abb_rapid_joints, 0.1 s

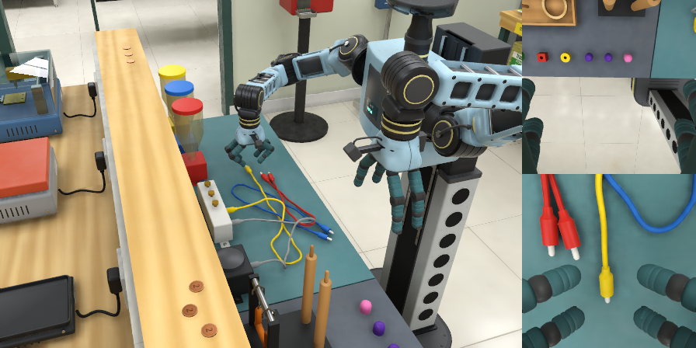R joints 44 55 -52 119 67 -100 52, 408 -219 849, 0 0 -100, 100 2 0, 36, tips 19 -26 111, 19 26 111, -19 26 111, -19 -27 111. L joints 12 131 3 99 -47 98 -81, 360 415 1167, 0 0 -100, 0 -100 0, 112, tips 19 66 131, 19 -66 131, -19 -66 131, -19 66 131. Torso joints 655. Base. Camera 780 987 1690, -26 -78 -57, -95 32 1
T_ROB_R: MoveAbsJ [44.3,54.8,-52.2,118.9,67.3,-99.6,52.4], vmax, fine, tool0;
T_ROB_R: g_MoveTo 36.3;
T_ROB_R: Set_thumb [18.7,-26.1,110.6];
T_ROB_R: Set_index [18.6,26.4,111.0];
T_ROB_R: Set_middle [-18.6,26.3,110.9];
T_ROB_R: Set_ring [-18.6,-26.6,111.1];
T_ROB_L: MoveAbsJ [12.0,131.1,3.2,99.3,-47.0,98.1,-80.8], vmax, fine, tool0;
T_ROB_L: g_MoveTo 111.7;
T_ROB_L: Set_thumb [18.6,66.1,131.1];
T_ROB_L: Set_index [18.6,-66.1,131.0];
T_ROB_L: Set_middle [-18.6,-66.1,131.0];
T_ROB_L: Set_ring [-18.6,66.1,131.0];
Set_torso [654.8];
Set_base [0.0,0.0,0.0];

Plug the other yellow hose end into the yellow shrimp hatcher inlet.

T_ROB_R: MoveAbsJ [40.7,54.8,-53.5,116.8,63.6,-95.6,56.6], vmax, fine, tool0;
T_ROB_R: g_MoveTo 31.3;
T_ROB_R: Set_thumb [18.7,-23.1,109.2];
T_ROB_R: Set_index [18.6,23.5,109.5];
T_ROB_R: Set_middle [-18.6,23.4,109.4];
T_ROB_R: Set_ring [-18.6,-23.6,109.7];
Set_base [0.0,0.3,0.0];
